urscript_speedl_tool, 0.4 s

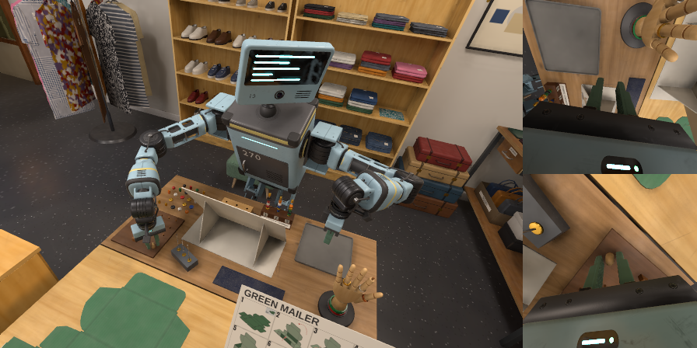R -355 891 648, 0 100 0, -85 0 -53, 23. L 297 673 560, -1 100 -1, -46 -1 -89, 23. Base. Camera 1703, 6 60 80, 100 -10 0

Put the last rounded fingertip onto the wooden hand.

speedl(in_tool([0.000, 0.000, 0.000, 0.00, 0.00, 0.00]), a=5) # right
rq_move(254) # right
speedl(in_tool([0.000, 0.000, 0.000, 0.00, 0.00, 0.00]), a=5) # left
rq_move(201) # left
set_base([0.000, 0.000, 0.000])
